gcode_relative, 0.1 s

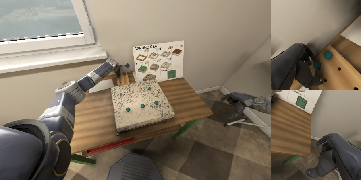R 448 -392 165, 0 0 -100, 100 7 0, 54, tips 15 0 124, 15 94 125, 6 44 75, -10 41 66, -21 39 59. L 734 286 26, 5 1 -100, -97 -25 -5, 18, tips 17 -24 107, 17 -70 108, 6 -43 74, -10 -40 66, -21 -39 59. Base. Head 11 50. Camera 109 14 611, 63 13 -77, 19 -98 0

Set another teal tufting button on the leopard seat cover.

T1 G91 G1 X0.0 Y0.0 Z0.0 A0.0 B0.0 C0.0 S54.4
T2 G91 G1 X0.3 Y0.2 Z-1.1 A0.0 B0.0 C0.0 S18.3
